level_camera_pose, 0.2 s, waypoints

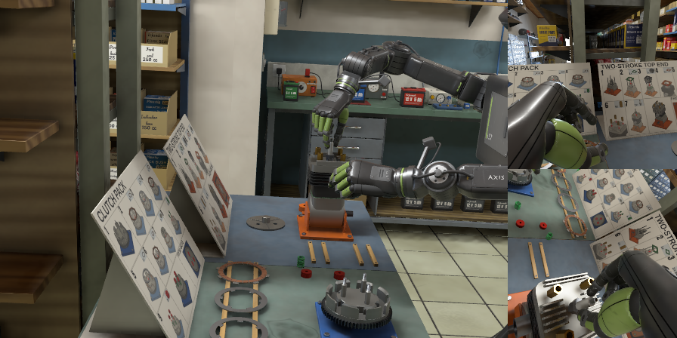R 224 366 1594, -1 100 1, -69 0 -72, 9, tips 15 30 125, 15 64 126, 6 43 74, -10 40 66, -22 39 60. L 210 395 1283, -46 63 63, 86 48 14, 15, tips 15 -26 124, 15 -68 125, 6 -43 74, -10 -40 66, -21 -39 60. Base. Camera 611, 1 27 96, 100 -5 0
R556591648499600501431500428009t500500500i500500500m500500500r500500500l500500500 L552599571454563563586548514015t500500500i500500500m500500500r500500500l500500500 B500500500

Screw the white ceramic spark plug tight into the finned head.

R556592649500600500459500409001t500505500i501494500 Ll500500499
